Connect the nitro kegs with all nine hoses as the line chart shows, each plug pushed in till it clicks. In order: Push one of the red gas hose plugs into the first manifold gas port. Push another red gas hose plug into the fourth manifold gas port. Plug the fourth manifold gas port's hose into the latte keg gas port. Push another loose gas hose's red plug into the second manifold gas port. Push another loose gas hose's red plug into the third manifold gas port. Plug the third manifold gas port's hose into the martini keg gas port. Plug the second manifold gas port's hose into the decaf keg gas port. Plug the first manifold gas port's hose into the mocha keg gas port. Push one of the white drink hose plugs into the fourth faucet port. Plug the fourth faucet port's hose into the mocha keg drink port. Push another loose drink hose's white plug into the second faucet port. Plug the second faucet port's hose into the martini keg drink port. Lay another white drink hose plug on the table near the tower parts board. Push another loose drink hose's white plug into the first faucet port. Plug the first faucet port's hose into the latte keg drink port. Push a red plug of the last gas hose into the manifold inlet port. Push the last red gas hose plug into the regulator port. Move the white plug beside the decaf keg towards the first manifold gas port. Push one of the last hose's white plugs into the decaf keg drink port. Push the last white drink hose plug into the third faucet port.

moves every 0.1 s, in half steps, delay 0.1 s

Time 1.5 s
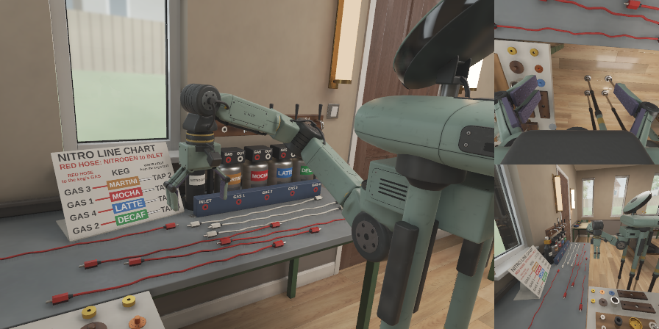C514 R473573432500600500583500556120e541539484

hold
R500494500
R500480500e500482500
R500464500e500464500
R500454500e500454500
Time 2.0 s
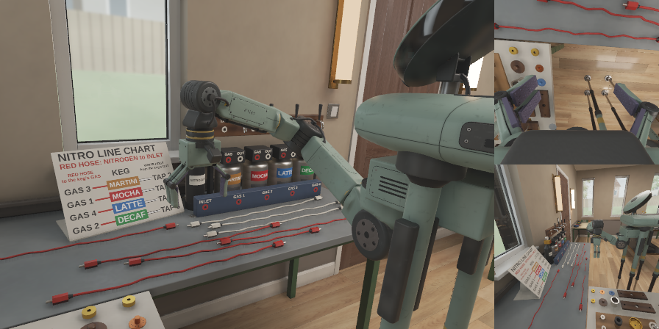C514 R473570432500600500583500556120e541538484

R500452500e500454500
R500454500e500454500
R500464500e501460502
R500486500e500480503
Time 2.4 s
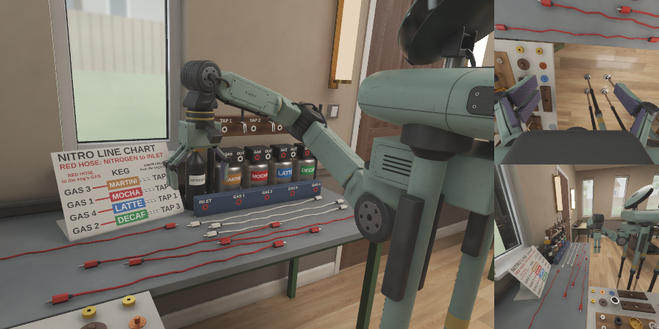C514 R473560431500600500583500556120e541528484

hold
hold
R500498500
hold
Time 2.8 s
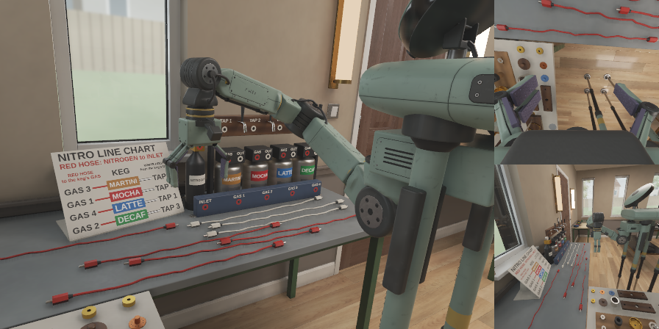C514 R473559432500600500583500556120e541525485

hold
R500500497
R501502494497502500500
R500504487493504500500e504502502
R502508479487508500500e505502504
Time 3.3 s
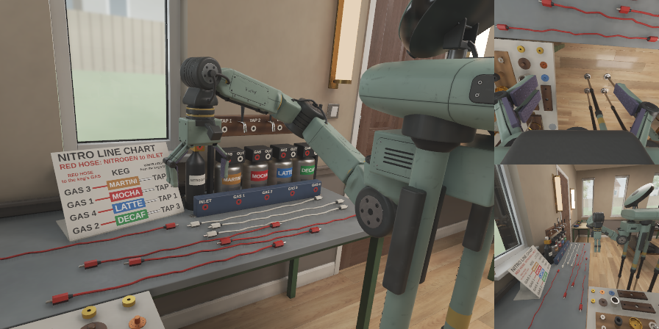C514 R473559431500600499583500555120e541525485

R503510470482510499500e506504505
R501510462477514499500e508506507
R503510453473518497500e508508507
R505508446468522494500e509508508
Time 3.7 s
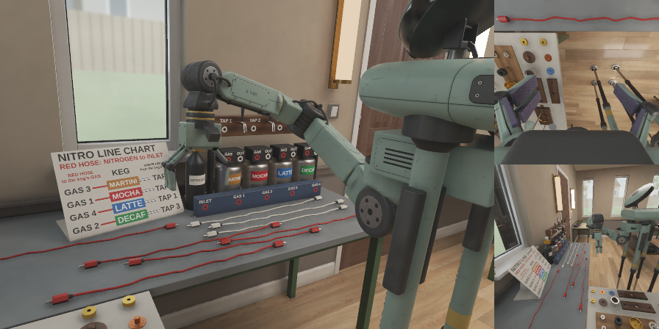C514 R473561425500599487587506548120e542526486

R505504439464524492500e511512512
R504500435458528491500e514512512
R503492430455534486500e517512513
R504482428451540481500e518516514
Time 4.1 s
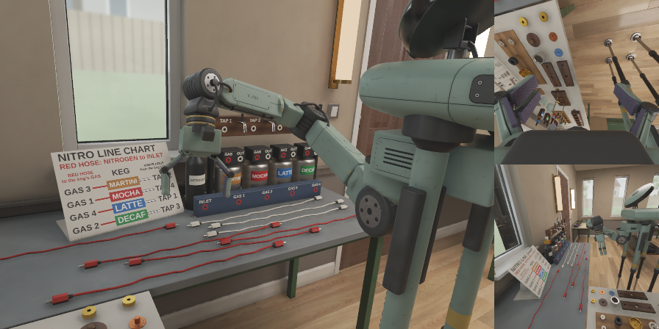C514 R474562412501592462595511529120e544528487

R500472426447544475500e520520517
R493462430443546470500e520520517
R487452435438550464500e523520518
R480444445436554458500e526522518
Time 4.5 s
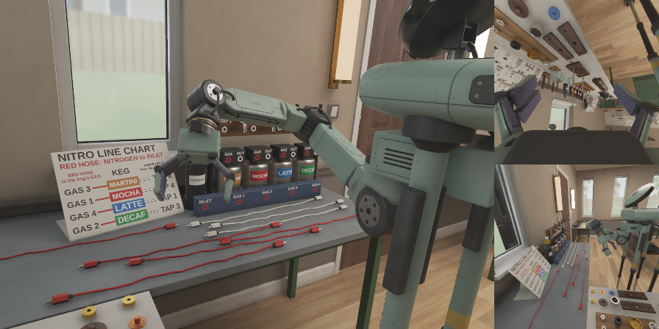C514 R474557396498572430600498495120e548531490

R469436461433558450500e526524518
R456432478430560442500e530526520
R446434498428562436500e527526517
R436440518424562431500e530528517
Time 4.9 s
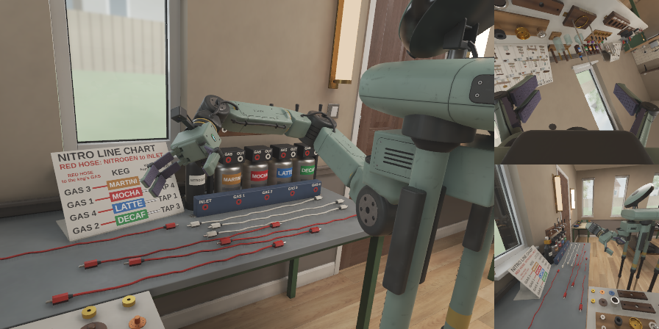C514 R468544387483535408582454467120e553534493

R428452541423562425500e532526516
R428460561420560422500e536524515
R439462575417558422500e543520515
R454458586415558426500e550516513
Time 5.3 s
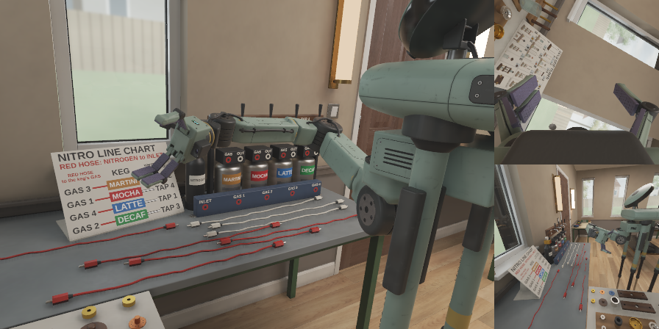C514 R453533394451502413528406482120e559539497

R473458595421554437500
R488470606426554440500
R500490617427554442500e563516508
R514514619430554442500e559522506
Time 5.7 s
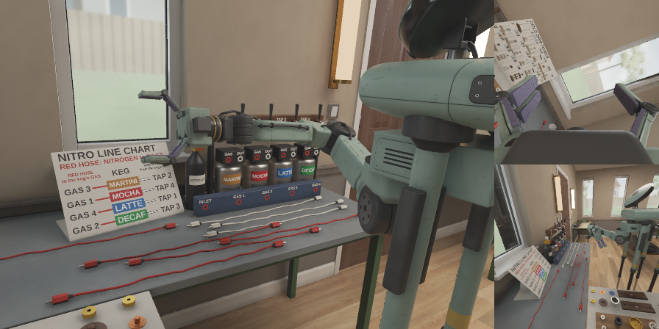C514 R446525414418492443482410539120e572541499

R527538614434554442500e559524506
R543558605437552442500e558520502
R557574594440552442500e554518500
R565586591440554442500e549516499
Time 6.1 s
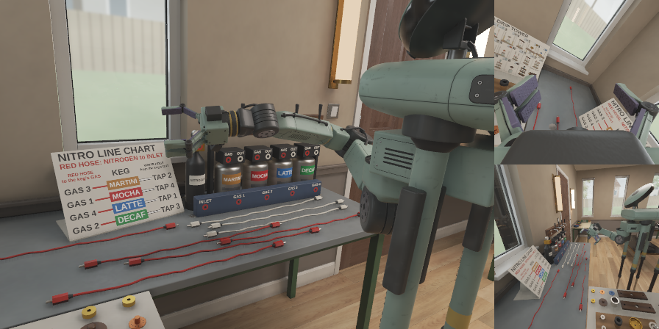C514 R454534441403517483477458588120e588546500

R571602597436560440500e543516498
R570614602432566441500e535512497
R569614603432572446500e528500494
R566602596440574452500e518492494
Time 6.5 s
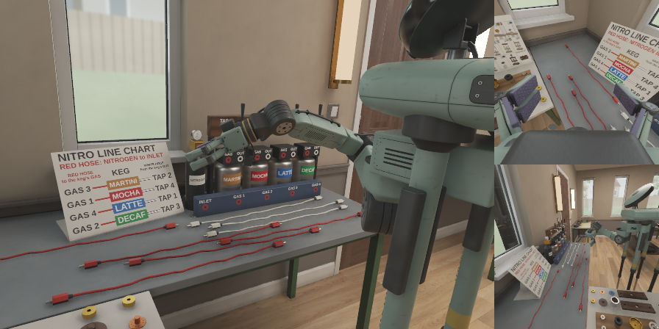C514 R467553460414551504507504600120e595550500

R566588586446574458500
R569578576454574462500
R571570569459574465500
R571560559466570468500
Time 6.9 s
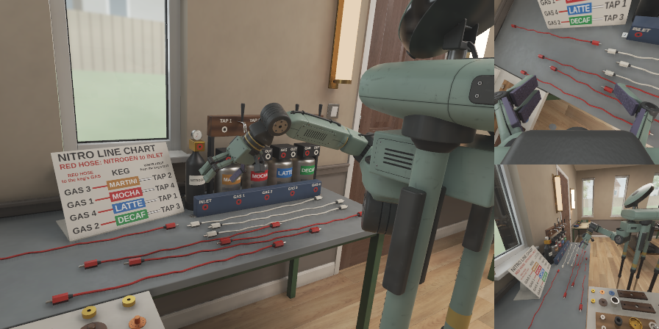C514 R482573478441579517562530572120e600549498

R571550552471566471500
R572544544475564473500e506490495
R569538536479558475500e508496497
R563530528485552476500e506494498
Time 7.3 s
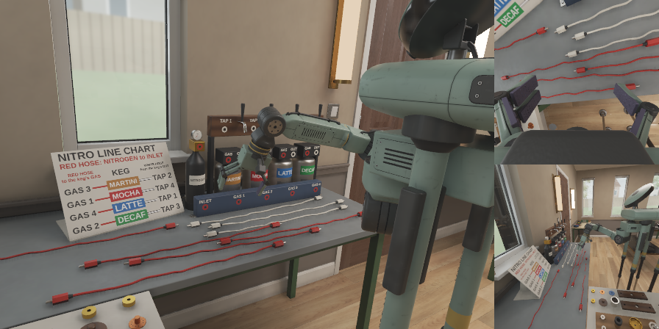C514 R498585490470593519594525524120e603546497

R559524523487548480500e505492496
R553518518491542482500e505492496
R546514516493536483500e503494498
R540510513494532485500e502496499
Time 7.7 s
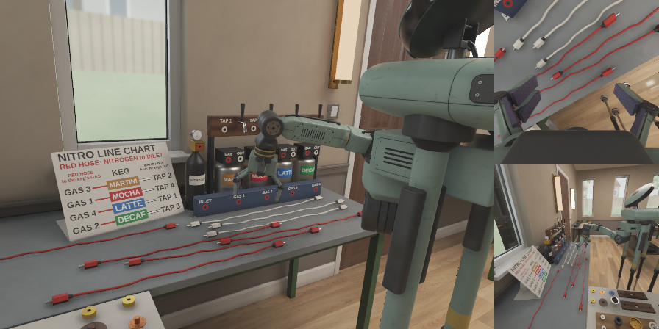C514 R511591495491598517599511488120e605545496

R532508509496526488500
R525506507497518492500
R518504504498512494500
R508502501499506496500
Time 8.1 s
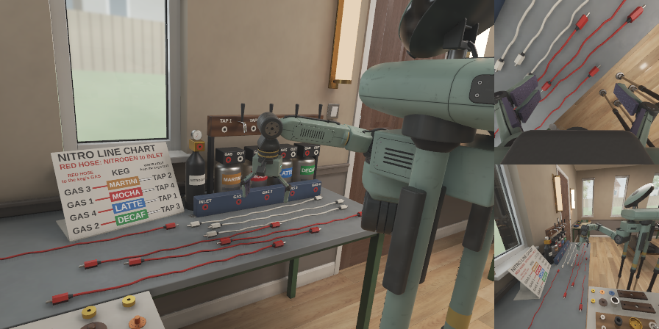C514 R518592497503599514595502468120e606545496

hold
R500500500
R500500500500500500500
hold
R500500500 B501499499
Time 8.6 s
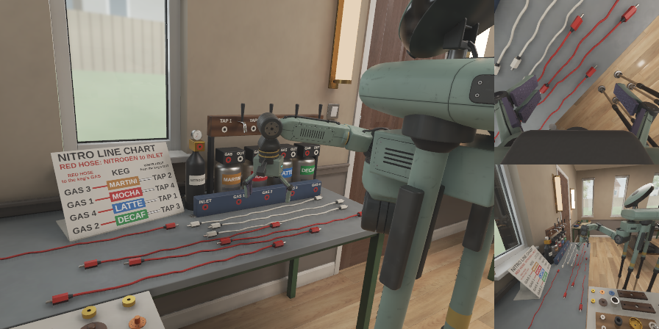C514 R519593497505599513594500465120e605544496

B509494496
B522486491
B534478487
B541474484
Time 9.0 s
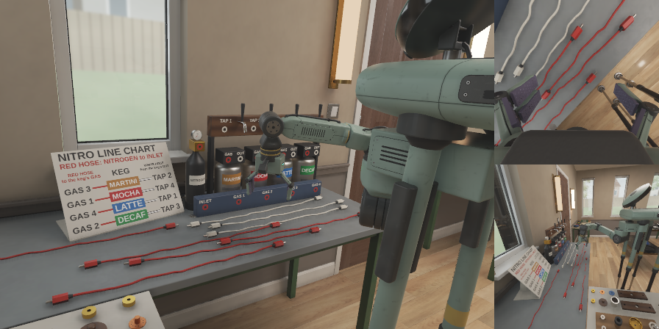C514 R521592506505599514593500464120e607544501

B540474484
B531479487
B518488493
hold
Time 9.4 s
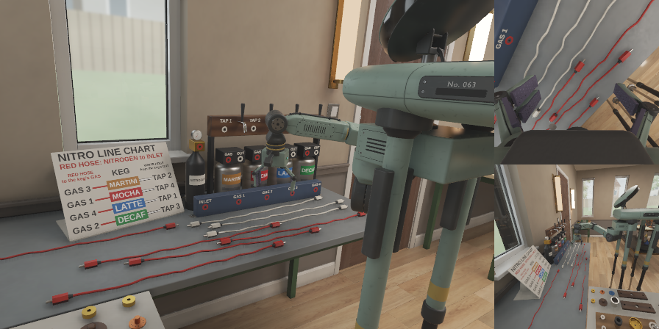C514 R527593528506599513592500460120e613544520

hold
hold
hold
hold
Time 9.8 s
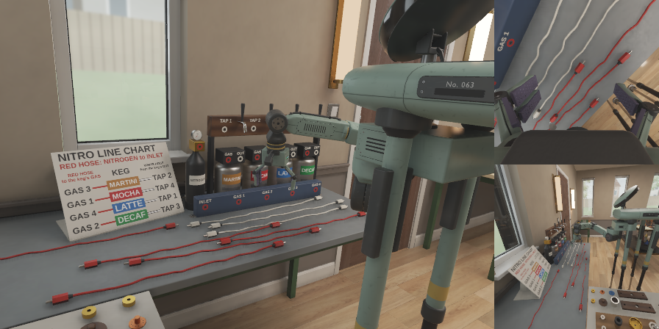C514 R527593528506599513592500460120e613544522

hold
R500510500500508500460e502484496
R501526502500518500460e501470492
R503544500500532500460e499484496
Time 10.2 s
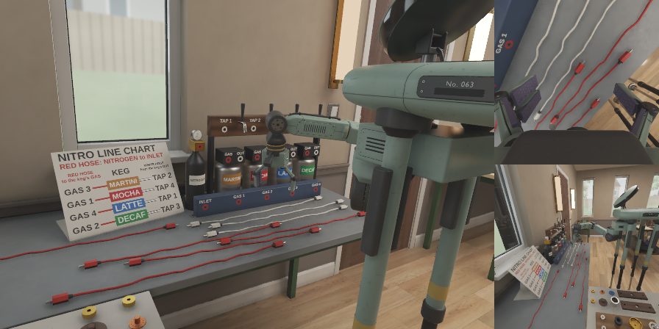C514 R527594528506599513590500456118e613543521

R504562499500546500460e495508504
R503570500500550500460e492520509
R503570500500550500460
R502560499501544502460
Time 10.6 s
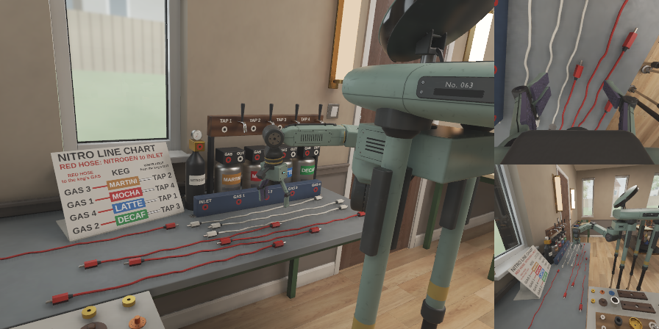C514 R528608528511599510571499429087e612543522

R502548499501536502460
R503532500500524500460
R500520500500514500465
R500510500501508502500
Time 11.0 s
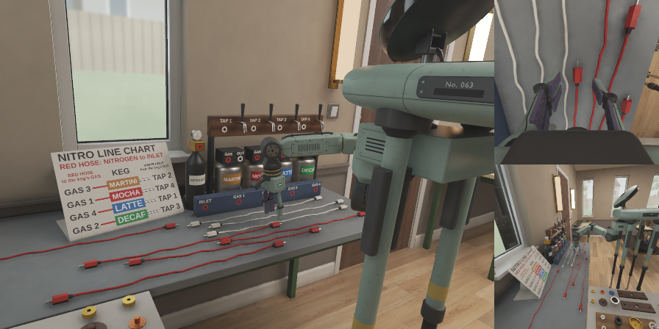C514 R529617528513599507552500414050e611548523

R500506500
hold
hold
hold
R502512499
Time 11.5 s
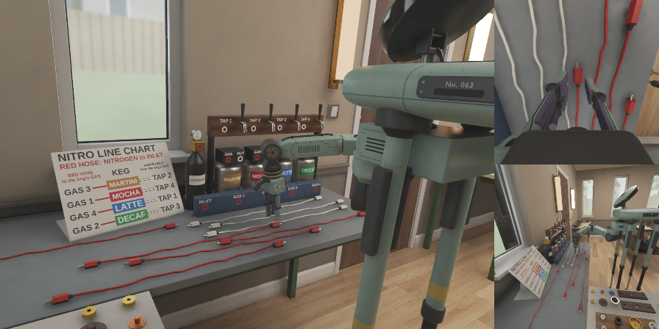C514 R528618528512599507550500413029e611549523

R502526499
R502538499e497512502
R499544498
R500536497
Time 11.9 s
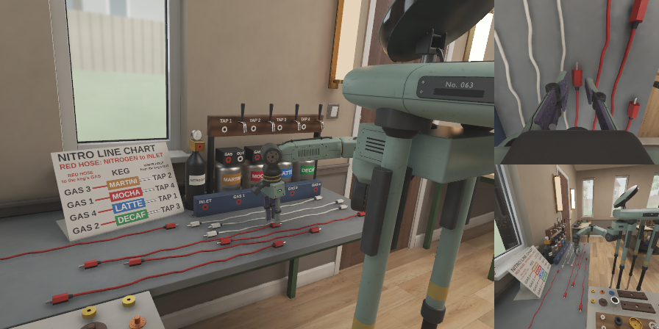C514 R529624528512599507550500413029e611552524

R500524500
R502520499
hold
hold
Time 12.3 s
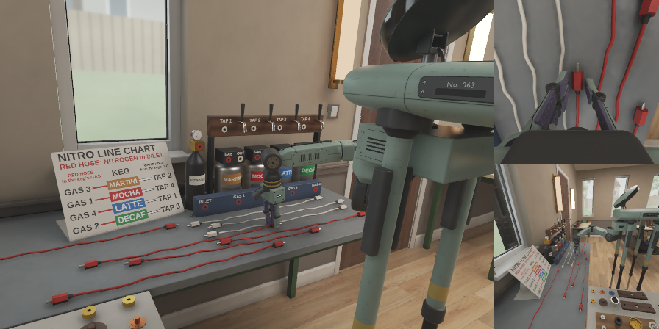C514 R528627528510599509549502413029e611553524

hold
R502508496
R504498495
R504498492
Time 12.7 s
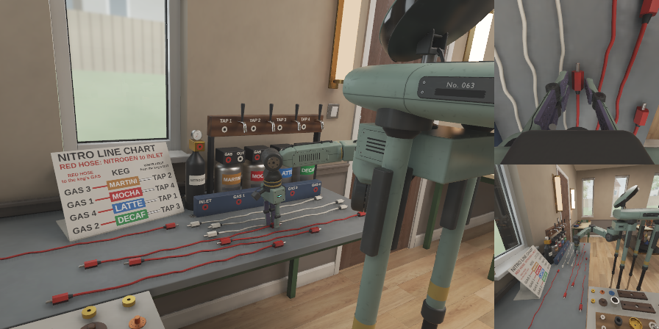C514 R529626528510599509549502413029e612553524

R506502491
R504506492
R504512495
R502516496
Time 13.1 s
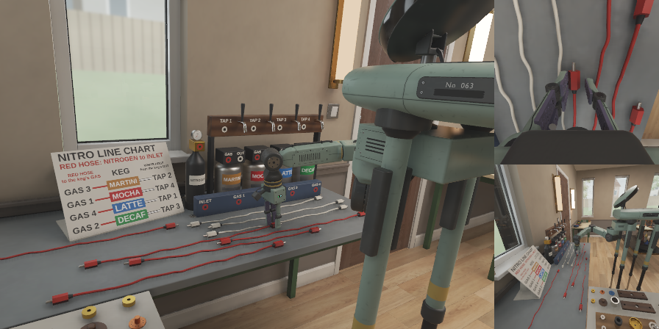C514 R529626527511599508550501413029e612553524

R502518496
hold
hold
hold
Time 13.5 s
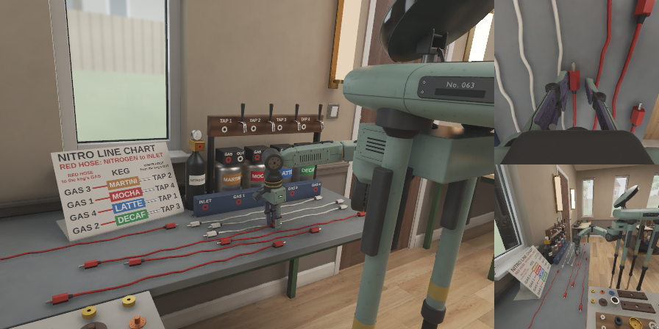C514 R529626527511599509550503413029e612553524

R502502499495498496500
R503486500e497486500
R514484505
R528490511
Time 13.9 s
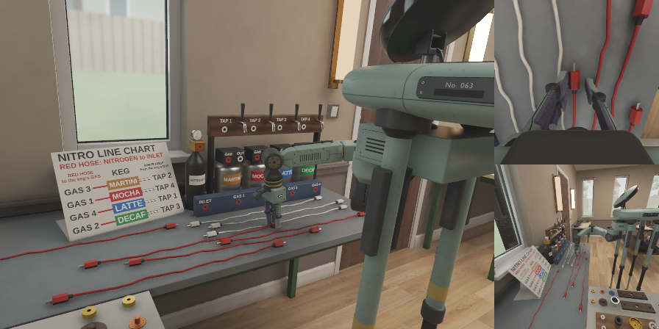C514 R530626527511599507550501413029e612552523

R544496520
R555498524
R554506522
R546516518e537500480
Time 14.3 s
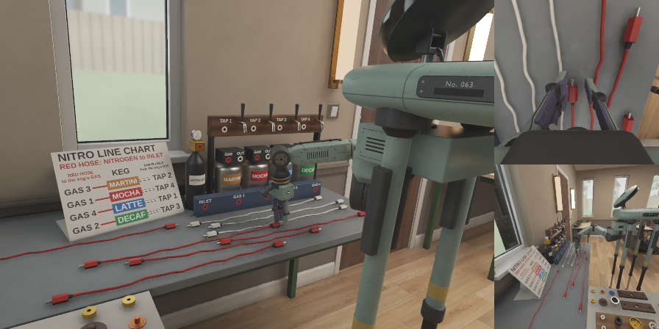C514 R538624530512599507550500414029e620551520

R526522511
R508520507
R493512508
R484506512
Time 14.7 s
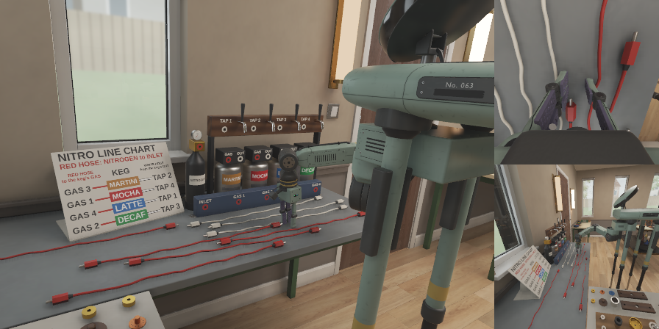C514 R544628533512599507550500414029e626552517

R473506507
R462504496
R457504482
R458504476
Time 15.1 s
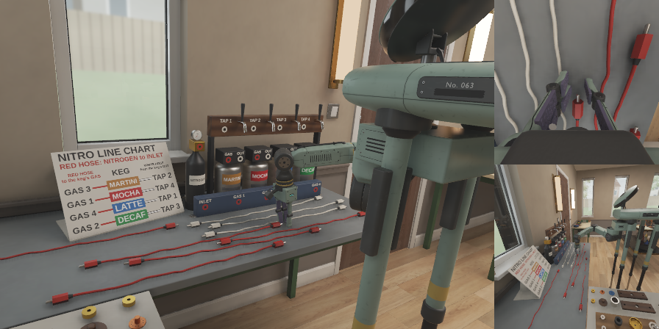C514 R540628534512599507550500413028e621553520

R459506475
R462506476e463498515
R470506480
R478508484
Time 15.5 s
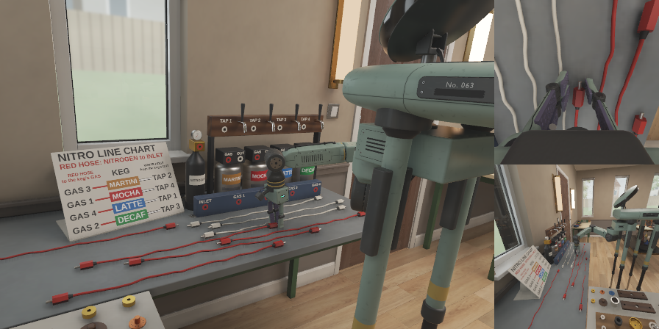C514 R532628530512599508550501413028e614553523

R486508491
hold
hold
hold
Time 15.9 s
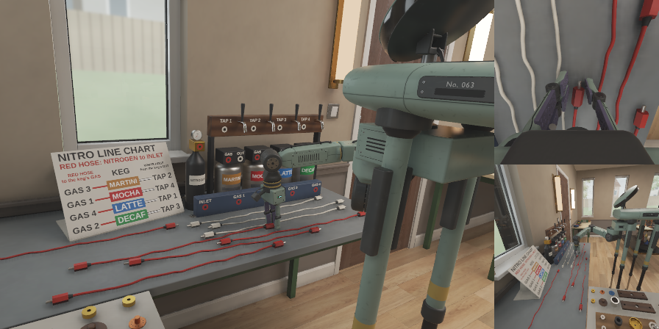C514 R529628528512599508550501413029e611553524

hold
R501502494497514500500
R505500494497526500500
R508498497499520498500
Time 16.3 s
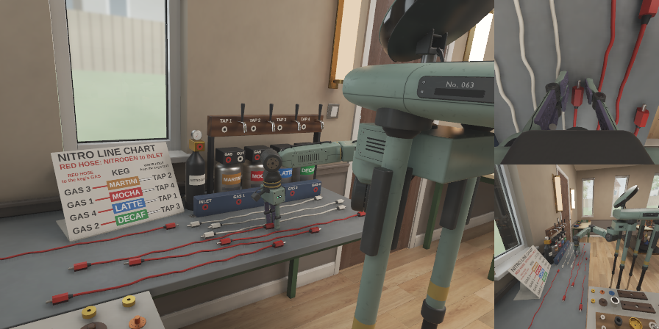C514 R529628528512599507546500411029e611553524

R503500498500508500500
R492500496
R480500493
R473500490
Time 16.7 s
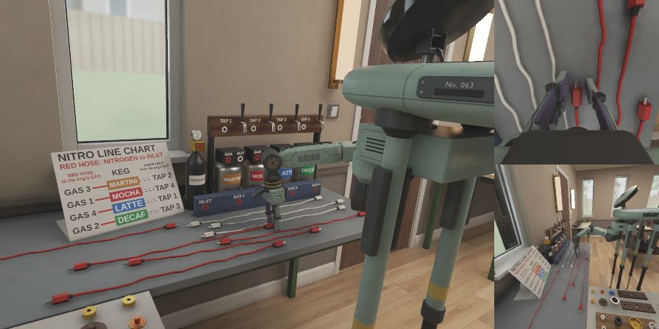C514 R529628527513599505538500408029e611554524

R472502489
R478502491
R482502493
hold
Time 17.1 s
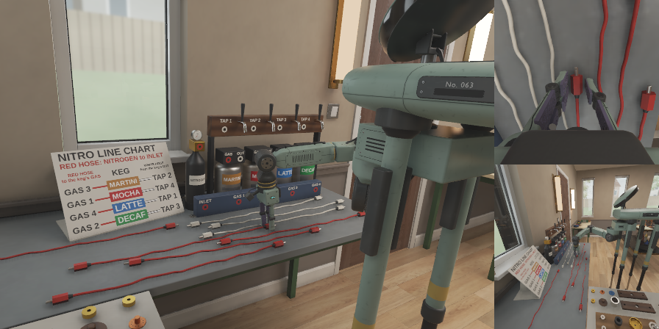C514 R524628525513599505538500408029e606554526

hold
hold
R493502498500498500500
R489502496500496500500
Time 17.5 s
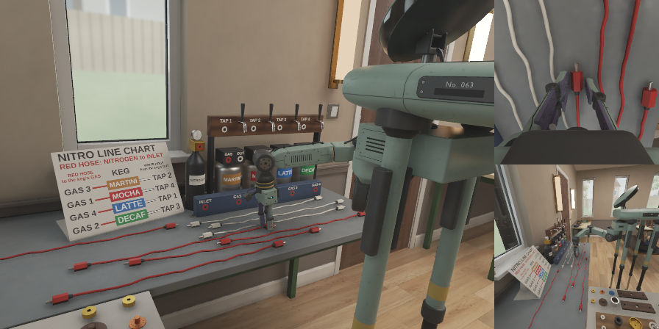C514 R523628525513599505538500408029e605554526

hold
hold
hold
R500500500499500498471
hold
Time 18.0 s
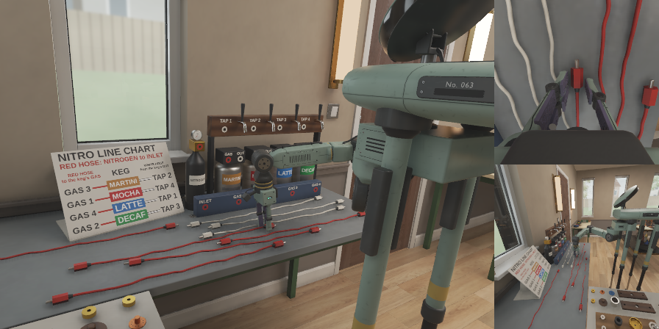C514 R521628524512599506539500408029e603555526

hold
hold
hold
hold
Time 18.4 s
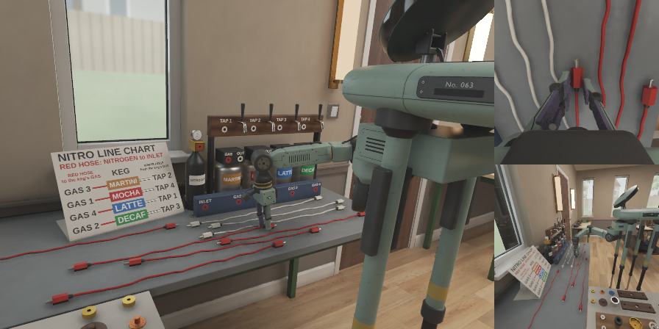C514 R521628524513599505540500408020e603555527

hold
hold
R500492500e502488499
R500476500500498500500
